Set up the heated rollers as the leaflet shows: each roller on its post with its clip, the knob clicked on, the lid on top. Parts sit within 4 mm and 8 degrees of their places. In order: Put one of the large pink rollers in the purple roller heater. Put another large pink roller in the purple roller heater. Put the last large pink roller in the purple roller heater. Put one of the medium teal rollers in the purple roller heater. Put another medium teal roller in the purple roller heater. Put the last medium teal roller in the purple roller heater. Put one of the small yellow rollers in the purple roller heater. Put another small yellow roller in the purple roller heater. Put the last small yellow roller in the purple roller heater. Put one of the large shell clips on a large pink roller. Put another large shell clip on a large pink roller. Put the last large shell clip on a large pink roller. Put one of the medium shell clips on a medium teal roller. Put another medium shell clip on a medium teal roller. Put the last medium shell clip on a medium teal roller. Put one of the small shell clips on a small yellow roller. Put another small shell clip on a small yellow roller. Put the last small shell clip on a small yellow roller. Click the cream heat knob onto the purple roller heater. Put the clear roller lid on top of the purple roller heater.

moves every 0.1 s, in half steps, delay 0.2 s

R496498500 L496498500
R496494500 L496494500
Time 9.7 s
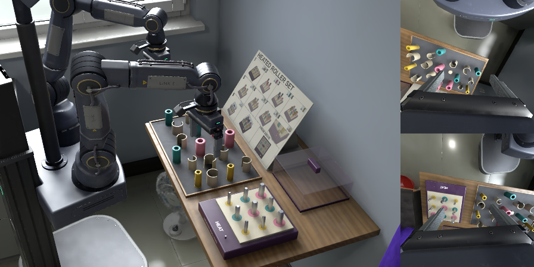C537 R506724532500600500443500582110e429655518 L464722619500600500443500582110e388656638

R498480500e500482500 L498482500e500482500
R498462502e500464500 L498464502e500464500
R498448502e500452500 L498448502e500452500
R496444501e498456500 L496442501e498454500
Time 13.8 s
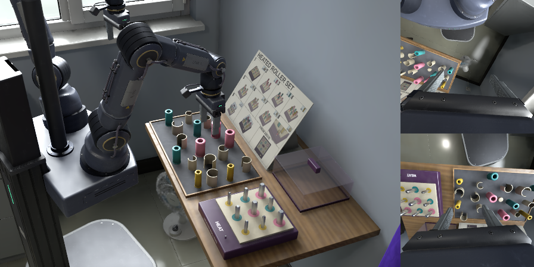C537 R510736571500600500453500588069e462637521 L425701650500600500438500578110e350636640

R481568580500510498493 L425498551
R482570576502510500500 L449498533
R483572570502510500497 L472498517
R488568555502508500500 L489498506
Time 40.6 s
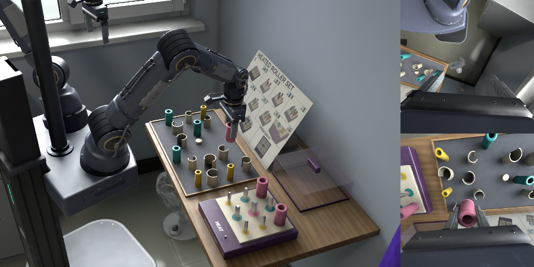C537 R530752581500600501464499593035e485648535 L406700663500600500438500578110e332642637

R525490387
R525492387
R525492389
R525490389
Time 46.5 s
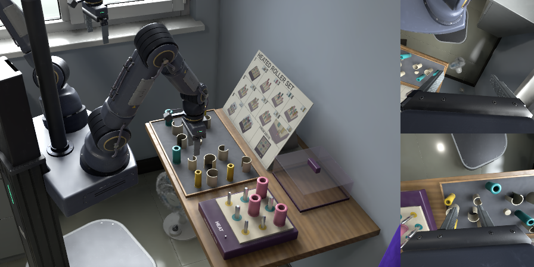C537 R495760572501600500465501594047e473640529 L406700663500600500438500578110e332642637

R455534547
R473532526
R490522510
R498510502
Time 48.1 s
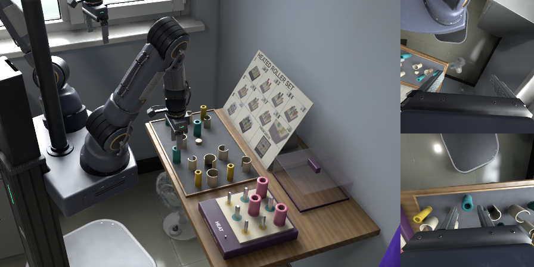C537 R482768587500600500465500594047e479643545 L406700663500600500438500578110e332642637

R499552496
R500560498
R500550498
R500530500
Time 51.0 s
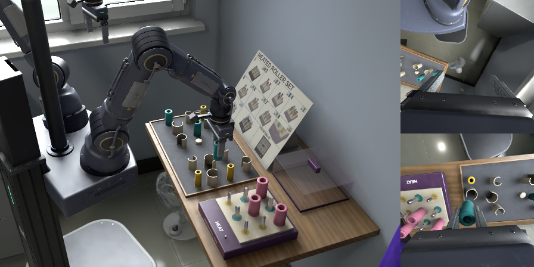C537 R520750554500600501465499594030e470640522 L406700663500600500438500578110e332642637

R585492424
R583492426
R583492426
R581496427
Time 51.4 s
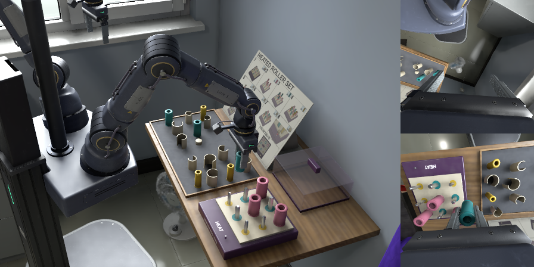C537 R537749539500600501465499594030e476644520 L406700663500600500438500578110e332642637

R581500427
R566512441
R547524456
R527526474
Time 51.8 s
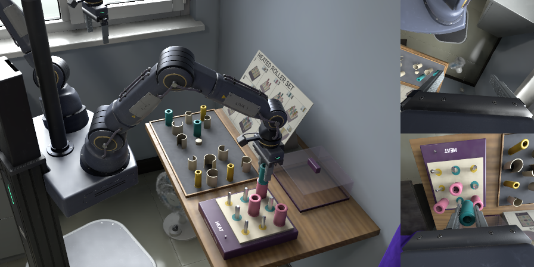C537 R554749524499600501465499594030e485651518 L406700663500600500438500578110e332642637

R510518490
R500508500
hold
hold
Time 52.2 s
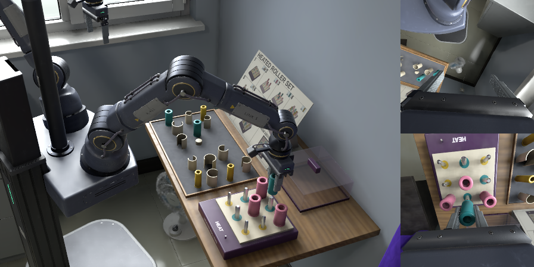C537 R560754520500600500465500594030e491657517 L406700663500600500438500578110e332642637

hold
hold
hold
R496496501
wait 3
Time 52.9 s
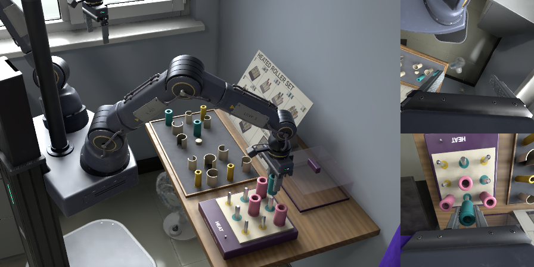C537 R559754520500600500465500594030e491656517 L406700663500600500438500578110e332642637

R498516500
R498534500
R498544500
R498544500500500498500
R498552500
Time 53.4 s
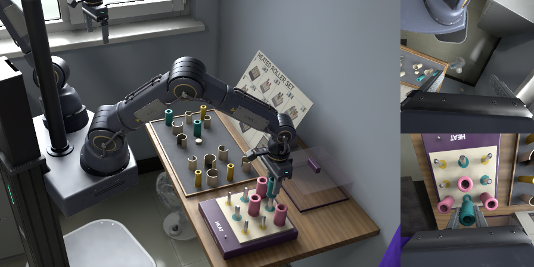C537 R559759520500600500465500594030e492658517 L406700663500600500438500578110e332642637

R498558500
R498544500
R498526500500500500514
R498510500
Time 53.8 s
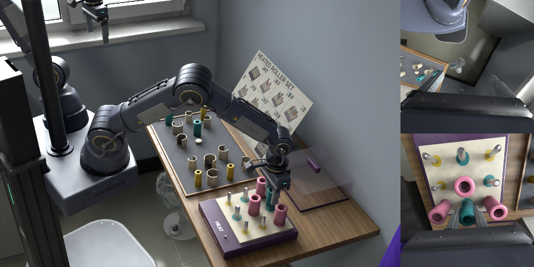C537 R559770520500600500465500594030e496662517 L406700663500600500438500578110e332642637

R498502500
hold
hold
hold
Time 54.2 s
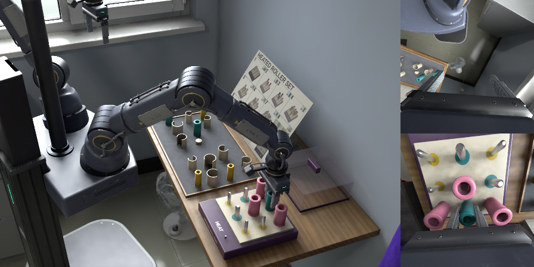C537 R559772520500600500465500594038e498664517 L406700663500600500438500578110e332642637

hold
R498498500
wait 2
R498470500
R498442500
R495422503
R490428512
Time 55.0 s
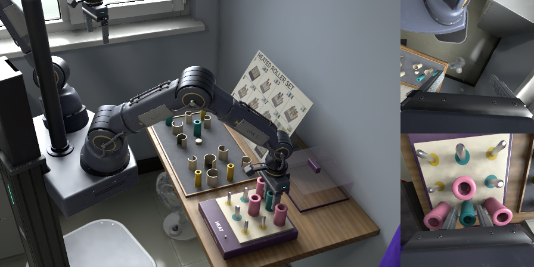C537 R559771520500600500465500594044e497664517 L406700663500600500438500578110e332642637

R477444538
R464464564
R451484587
R445496598e480476521
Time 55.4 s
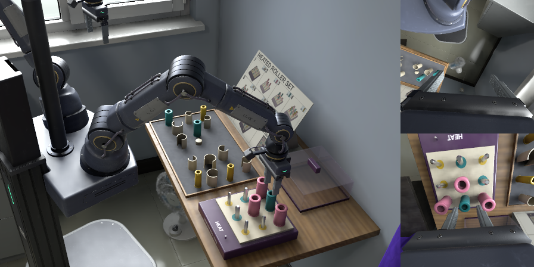C537 R557757523501600500465500594044e491656518 L406700663500600500438500578110e332642637

R443504601
R443506601
R445506600
R443504601
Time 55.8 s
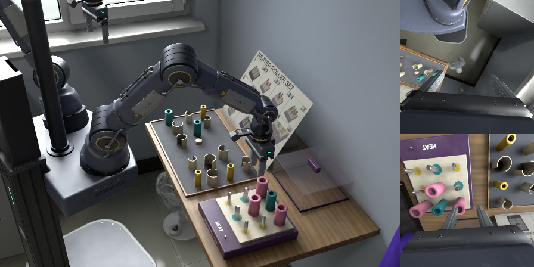C537 R547755543501600500465500594044e487650523 L406700663500600500438500578110e332642637

R443504601
R442506603
R443506599
R443506601
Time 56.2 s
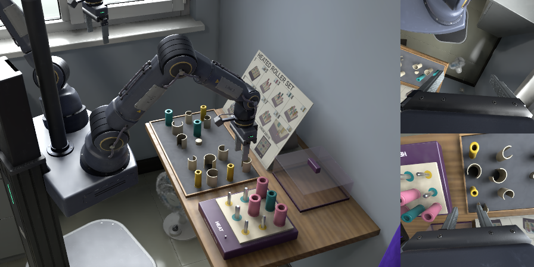C537 R536757563501600500465500594044e485648530 L406700663500600500438500578110e332642637

R445506600
R445506602
R445504600
R443504601
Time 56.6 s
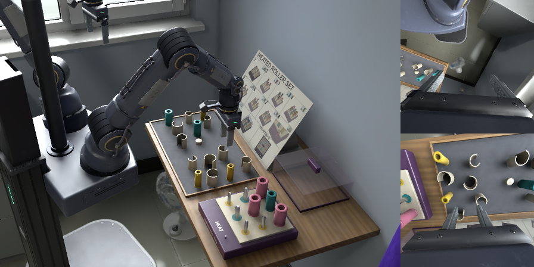C537 R525758584500600500465500594044e486648540 L406700663500600500438500578110e332642637

R443506601
R443506599502500500503e502516564
R445508598
R446512596
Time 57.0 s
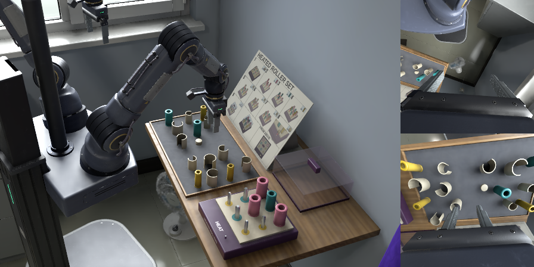C537 R513760605500600500465500594044e486649553 L406700663500600500438500578110e332642637

R457524579500500500500
R466532561
R480532533
R492520511
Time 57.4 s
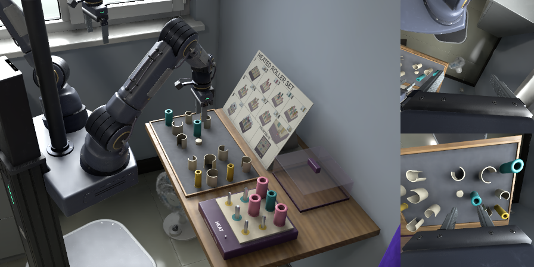C537 R503763625500600500465500594047e485653567 L405700663500600500438500578110e332641637

R498510500
hold
hold
R500498498
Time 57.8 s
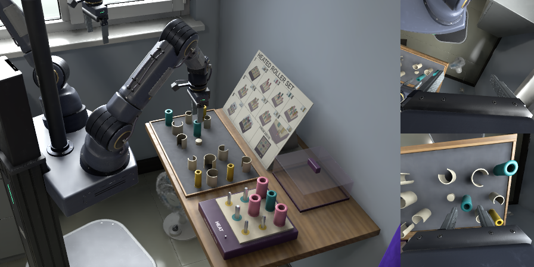C537 R500768629500600500465500594047e485657573 L405700663500600500438500578110e332642637

hold
hold
R500498498
R503498496
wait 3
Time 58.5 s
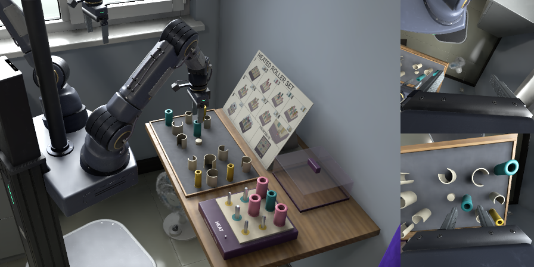C537 R501768629500600500465500594047e485657572 L405700663500600500438500578110e332642637

R498522498
R498546498
R498562498
R498558500
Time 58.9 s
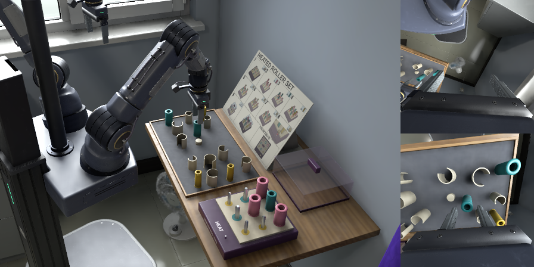C537 R501771629500600500465500594047e486657573 L405700663500600500438500578110e332641637

R498542498
R500520498500500500476
R500506498
R498504498
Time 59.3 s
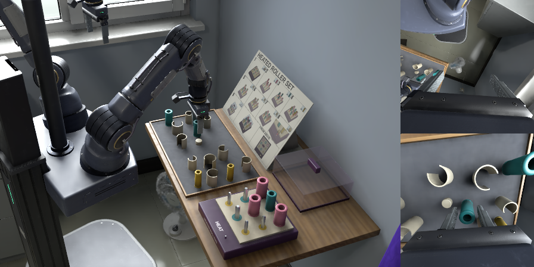C537 R501781629500600500465500594047e488663578 L406700663500600500438500578110e332642637

hold
hold
hold
hold
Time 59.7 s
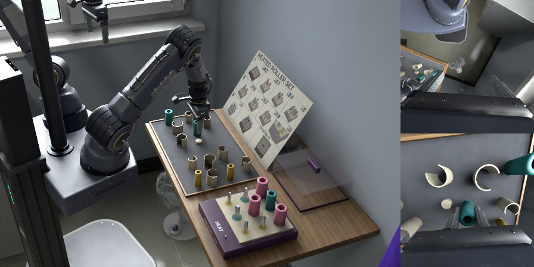C537 R501782629500600500465500594031e488664579 L405700663500600500438500578110e332642637

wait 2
R500470498500500500490
R500440498
R498412500
R499406496e484458454
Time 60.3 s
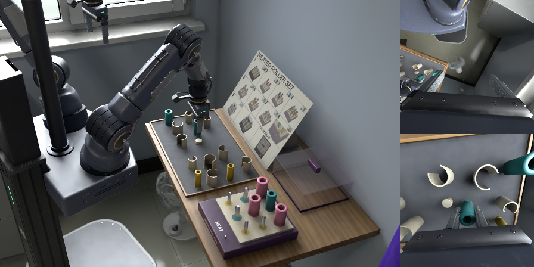C537 R501778629500600500465500594030e488663578 L406700663500600500438500578110e332642637

R506416481
R516432460
R527454430
R536470407
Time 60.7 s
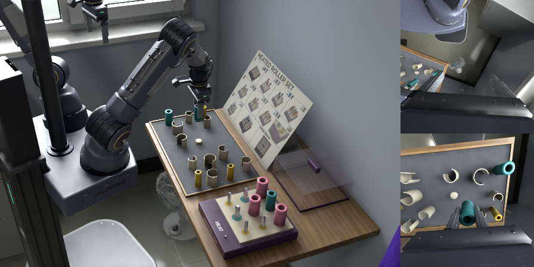C537 R501761627500600500465500594030e485654569 L405700663500600500438500578110e332642637

R540482392
R541486390500500500500
R542488392
R542488392
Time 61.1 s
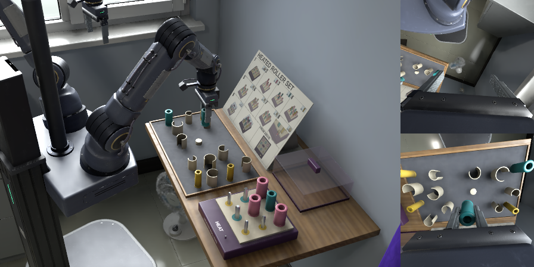C537 R509755608500600500465500594030e483648554 L406700663500600500438500578110e332642637

R540490392
R543488390
R542488394
R540488392
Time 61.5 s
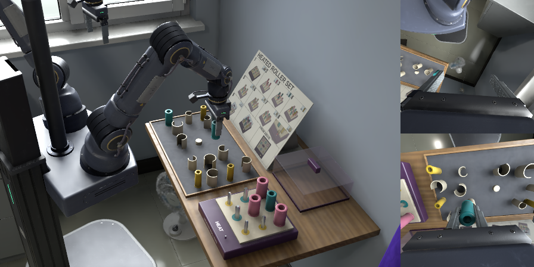C537 R518753586500600501465499594030e481644540 L406700663500600500438500578110e332642637

R541488390
R540488392
R543488390
R542488392
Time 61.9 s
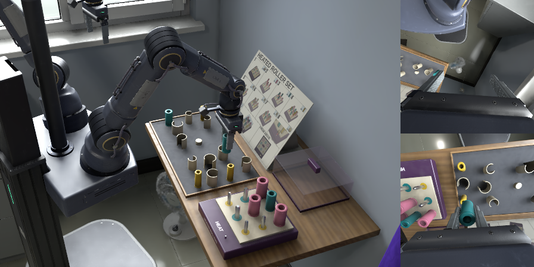C537 R527751564500600500465500594030e477643529 L406700663500600500438500578110e332642637

R542490392
R540494395
R533508410
R522522435
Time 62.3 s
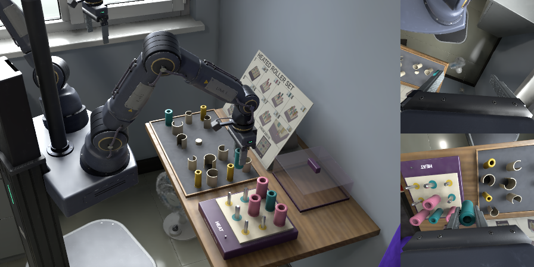C537 R534749545500600501465499594030e476643523 L406700663500600500438500578110e332642637

R513526462
R505520483
hold
R498502500
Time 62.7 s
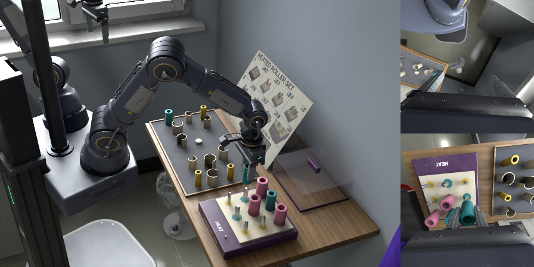C537 R540753530500600500465500594030e479646520 L406700663500600500438500578110e332642637

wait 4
R496498501
hold
hold
hold
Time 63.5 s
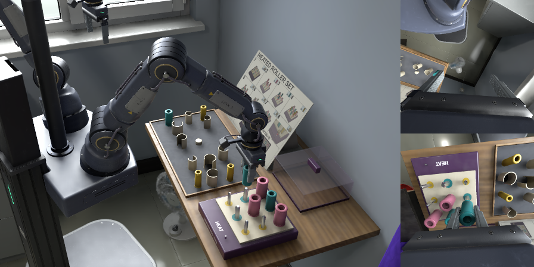C537 R540754530500600500465500594030e480646520 L406700663500600500438500578110e332642637

R498516500
R500534500
R498546500
R498546500e525520495
R498552500
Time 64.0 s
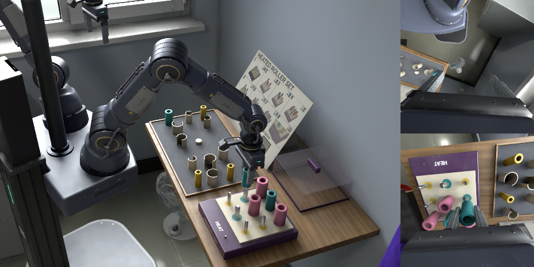C537 R540757530500600500465500594030e482647520 L406700663500600500438500578110e332642637

R498560500
R498548500
R498526500500500498514
R498508500
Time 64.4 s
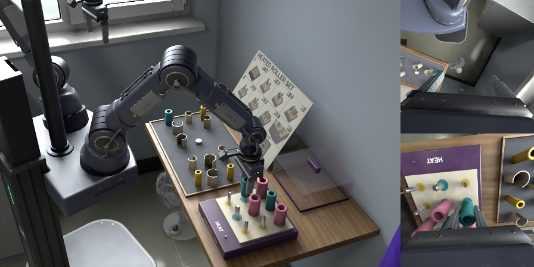C537 R540768530500600500465500594030e488652520 L406700663500600500438500578110e332641637

hold
hold
hold
hold
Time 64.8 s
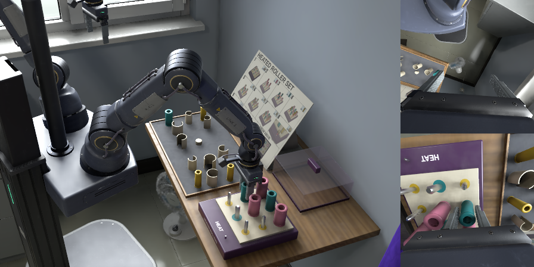C537 R540772530500600500465500594044e490654520 L406700663500600500438500578110e332641637

hold
R498472500
R498444500
R495426503
R492426513
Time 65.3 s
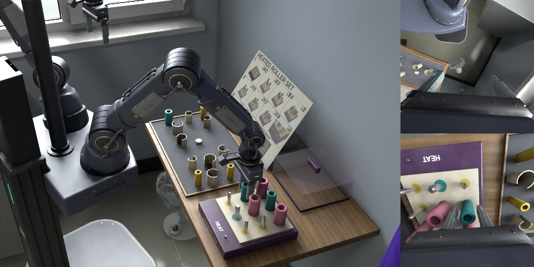C537 R540769530501600500465500594044e489653520 L406700663500600500438500578110e332641637

R477442536
R462462562
R448484584
R442498593
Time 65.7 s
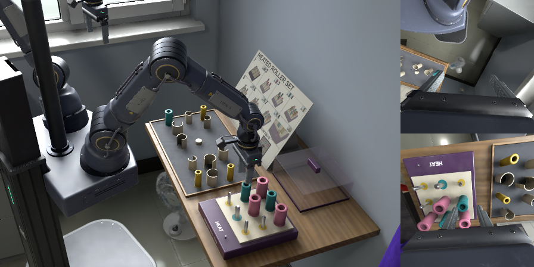C537 R537756535501600500465500594044e480646520 L406700663500600500438500578110e332641637

R439504601
R441506597
R441506599
R441504597
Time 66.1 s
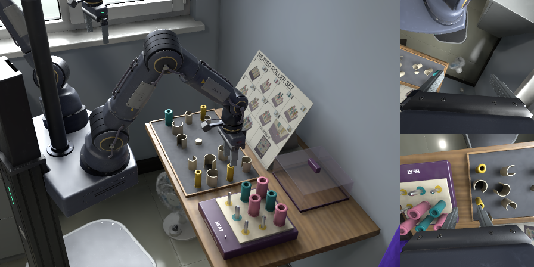C537 R526755554501600500465500594044e477643525 L406700663500600500438500578110e332641637

R439504599
R439506601
R441506599
R441506599
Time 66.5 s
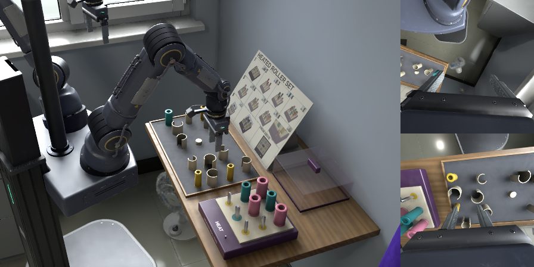C537 R514757575501600500465500594044e477642532 L406700663500600500438500578110e332641637

R439504601
R441504599e509512561
R441504597
R441506597
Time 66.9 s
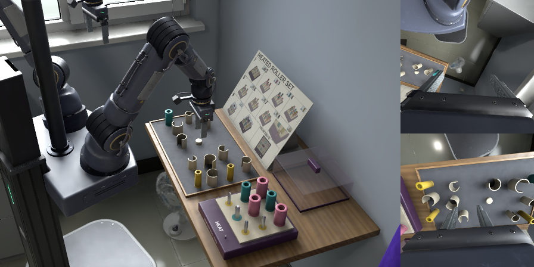C537 R502758595501600500465500594044e479643544 L406700663500600500438500578110e332641637

R439506599
R439506599
R439504597
R441504597
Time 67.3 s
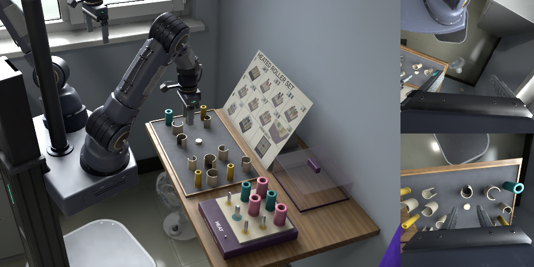C537 R490760616501600500465500594044e479646559 L406700663500600500438500578110e332642637

R442506595
R444512593
R454524575
R465534559
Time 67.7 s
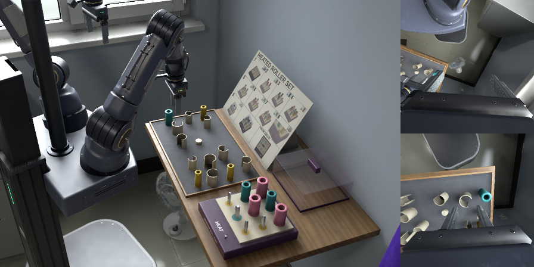C537 R478761636501600500465501594044e475650575 L405700663500600500438500578110e332642637

R480532533
R494520511
R500508500
hold
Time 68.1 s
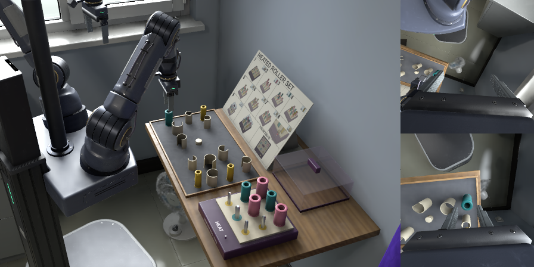C537 R472767646501600499465501594044e472657587 L405700663500600500438500578110e332642637

hold
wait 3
R501498496
hold
hold
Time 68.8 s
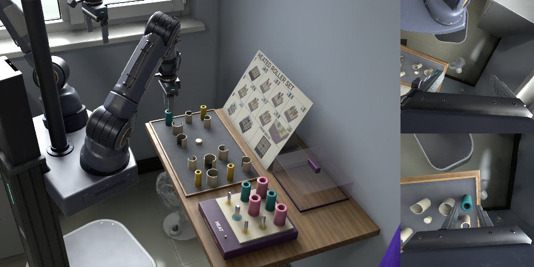C537 R472768647501600500465500594044e472657588 L405700663500600500438500578110e332642637

hold
R499522496
R499546496500500502500
R499560496e516534525
R500556498e514534525
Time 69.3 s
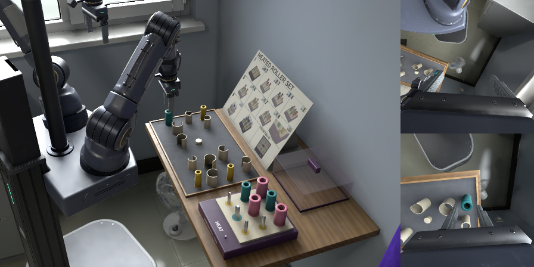C537 R472769646501600500465500594044e472658588 L405700663500600500438500578110e332642637

R500540498
R500520498502500498479
R498508498
R498504498
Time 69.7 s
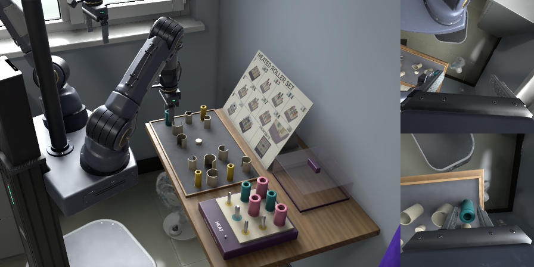C537 R472781646500600500465500594044e475664593 L406700663500600500438500578110e332641637

hold
hold
hold
hold
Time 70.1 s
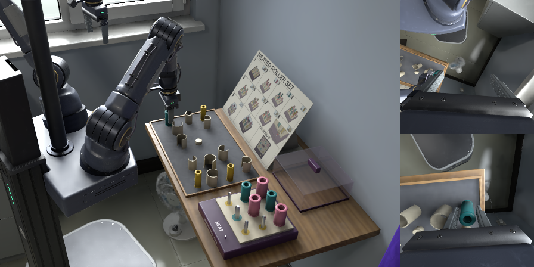C537 R472782646500600500465500594032e474665594 L405700663500600500438500578110e332642637

hold
R500472498
R500442498500500500490
R498414498
R499406494
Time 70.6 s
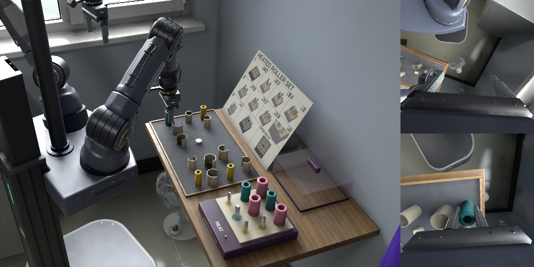C537 R472782646500600500465500594030e474664593 L405700663500600500438500578110e332642637

R505416483
R514436466
R528456436
R538470414
